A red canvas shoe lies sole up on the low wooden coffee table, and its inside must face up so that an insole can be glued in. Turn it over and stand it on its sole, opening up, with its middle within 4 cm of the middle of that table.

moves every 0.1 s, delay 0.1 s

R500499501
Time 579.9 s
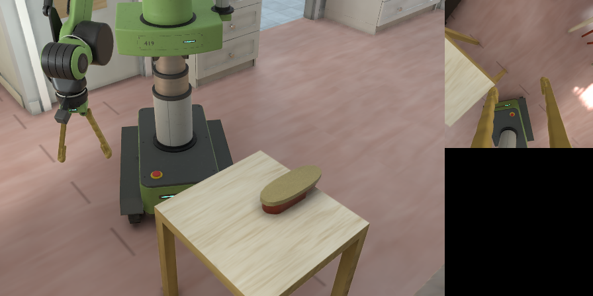C537 R414670465499600500401499483096e433506558

R500500501
R500505501e500518488
R500512500e500525489
R500518500e500531488
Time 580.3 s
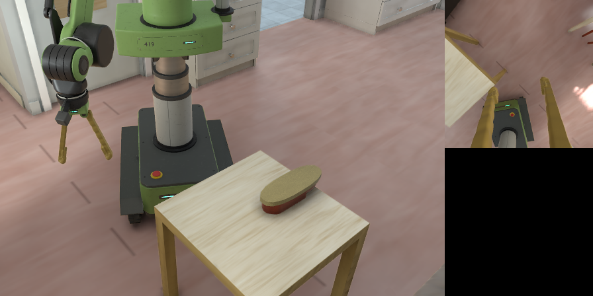C537 R414673465499600500401499483096e433509558

R500522501e500534487
R499527501e499537485
R499524500e499535486
R500521500e500533488
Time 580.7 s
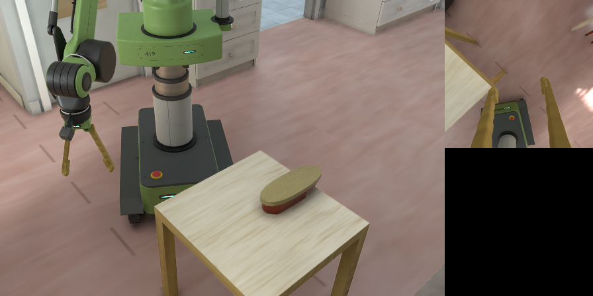C537 R414684465499600500401499483096e433519557

R500519501e500532489
R500522501e500533488
R500520501e500532489
R500519500e500531490
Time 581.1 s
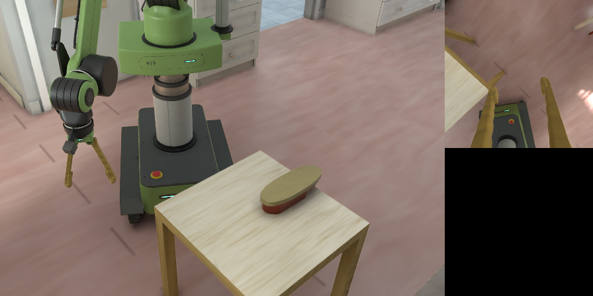C537 R415693465499600501401499483096e433528557

R499517501e500530490
R499518501e500530490
R500519501e500531489
R500520500e500531489
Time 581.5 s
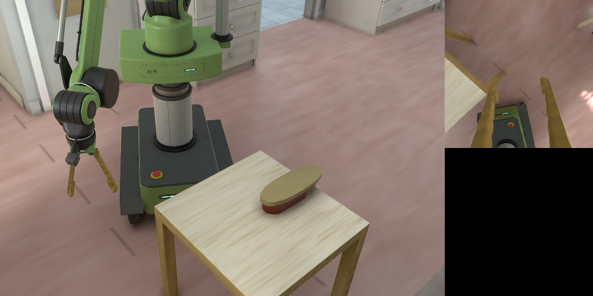C537 R414702465499600500401499483096e433537557

R500517500e500529490
R500515500e500528491
R500513501e501527493
R500508501e501522493
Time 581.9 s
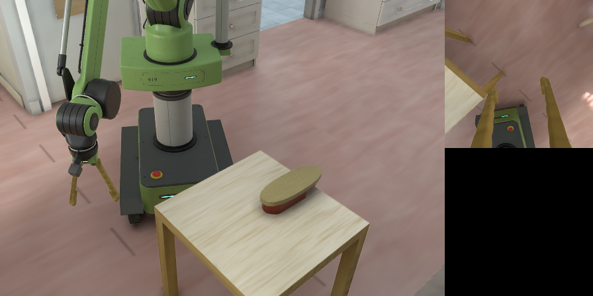C537 R414709465499600501401499483096e433544557

hold
hold
hold
hold
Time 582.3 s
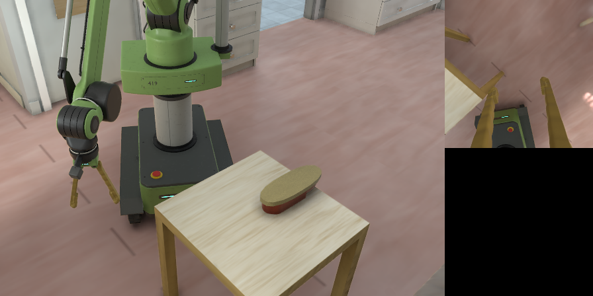C537 R414710465499600501401499483096e433545558

hold
R506499502499501500500
R514499505497502501500
R526499509495504502500
R537499513493506503500
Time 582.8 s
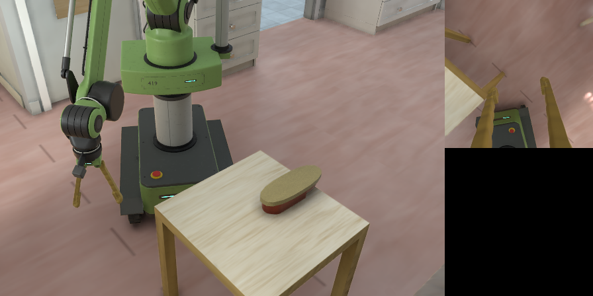C537 R418710466498600498401498485096e436543559

R546498515491507503500
R549497516490508503500
R551496516491508503500
R551495517491508503500
